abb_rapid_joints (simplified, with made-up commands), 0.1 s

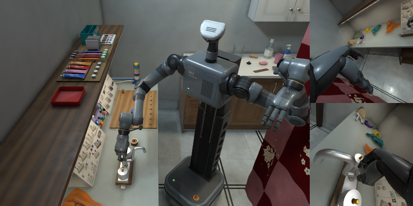R joints 28 41 -41 99 39 -56 18, 613 -137 124, 0 1 -100, 87 49 1, 22, tips 12 28 123, 25 64 124, 6 68 125, -14 42 56. L joints -24 67 89 135 107 -114 23, 266 441 545, 0 0 -100, -100 0 0, 96, tips 17 13 122, 29 -106 123, 6 -107 125, -18 -107 121. Torso joints 775. Base. Camera 1125 593 1158, -58 -56 -60, -69 72 0
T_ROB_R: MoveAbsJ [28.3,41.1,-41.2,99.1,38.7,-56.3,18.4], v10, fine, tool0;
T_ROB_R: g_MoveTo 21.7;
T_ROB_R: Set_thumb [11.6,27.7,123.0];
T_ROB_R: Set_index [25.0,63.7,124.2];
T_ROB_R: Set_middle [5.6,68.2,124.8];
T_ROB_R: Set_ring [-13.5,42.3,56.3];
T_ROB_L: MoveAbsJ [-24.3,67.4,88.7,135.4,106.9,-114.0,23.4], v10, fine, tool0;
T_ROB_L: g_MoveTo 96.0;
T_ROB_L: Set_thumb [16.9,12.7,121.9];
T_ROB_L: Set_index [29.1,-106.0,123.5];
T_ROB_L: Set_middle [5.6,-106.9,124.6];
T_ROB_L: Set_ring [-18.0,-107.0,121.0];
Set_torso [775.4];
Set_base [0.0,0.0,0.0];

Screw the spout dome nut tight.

T_ROB_R: MoveAbsJ [25.7,36.2,-40.3,99.6,22.9,-63.0,37.1], v200, fine, tool0;
T_ROB_R: g_MoveTo 6.1;
T_ROB_R: Set_thumb [25.6,70.6,101.0];
T_ROB_R: Set_index [23.2,43.3,116.3];
T_ROB_R: Set_middle [5.6,43.3,112.8];
T_ROB_R: Set_ring [-13.5,43.1,56.4];
T_ROB_L: MoveAbsJ [-24.3,67.4,88.7,135.5,107.0,-114.0,23.4], v10, fine, tool0;
